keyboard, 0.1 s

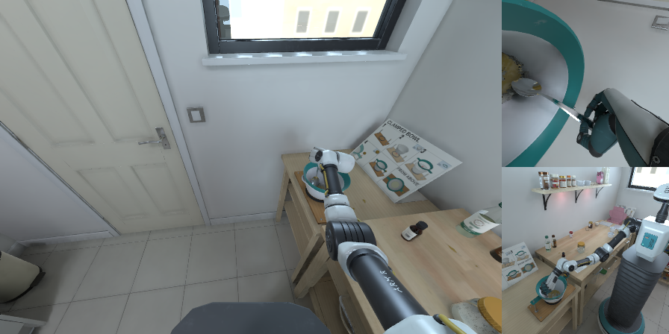R 357 533 673, 53 46 71, -84 18 51, 4, tips 17 33 107, 18 59 108, 7 44 65, -10 42 57, -22 41 52. Base. Head 0 41. Camera 719, 0 66 75, 100 0 0

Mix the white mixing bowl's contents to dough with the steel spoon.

> d15 r1 s3 x4
